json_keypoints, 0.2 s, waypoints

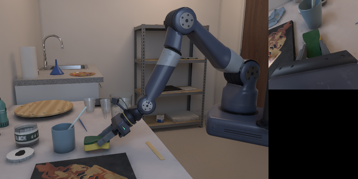R 493 444 37, 61 52 -60, 65 -76 0, 44. Camera -12 1022 390, 51 -84 -20, -86 -52 -1
{"arm": {"points": [420.4, 380.5, 108.3, 472.6, 467.6, 36.9, 514.2, 419.4, 36.9]}}

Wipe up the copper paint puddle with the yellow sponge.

{"arm": {"points": [421.7, 376.1, 93.6, 474.7, 462.4, 22.0, 515.2, 414.8, 21.9]}}
